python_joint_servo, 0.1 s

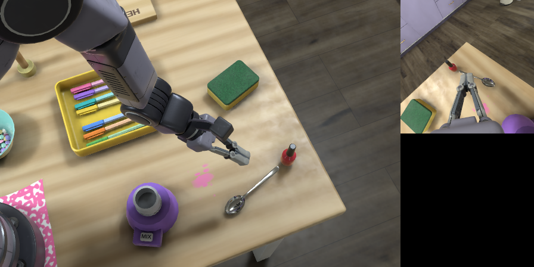R joints -9 51 121 -130 40 -9, 479 -20 131, 59 -40 -70, -56 -83 0, 0. Camera 346 -250 813, 12 39 -91, 93 -35 -3
arm.servo_j([-0.163, 0.886, 2.113, -2.267, 0.696, -0.159])
arm.gripper.move(0.000)

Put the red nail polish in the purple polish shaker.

arm.servo_j([-0.163, 0.894, 2.083, -2.266, 0.680, -0.182])
arm.gripper.move(0.040)
